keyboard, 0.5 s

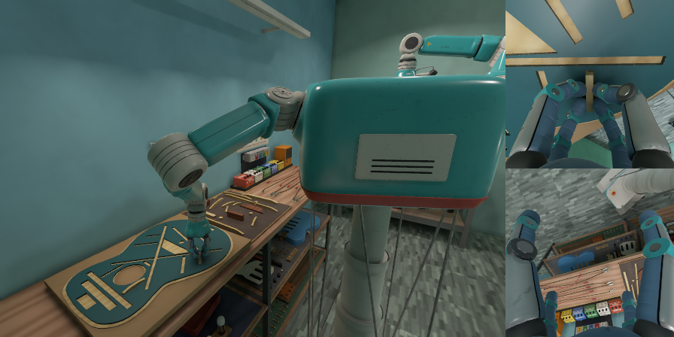R 592 21 959, 0 100 0, -99 0 14, 126, tips 0 -73 123, 72 0 123, 0 72 123, -72 0 123. L -189 498 682, 0 100 -9, 57 7 82, 13, tips 0 13 123, 13 0 123, 0 -13 123, -13 0 123. Base. Camera 556, 0 28 96, 100 2 0

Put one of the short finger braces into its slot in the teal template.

L> f3 w2 x13
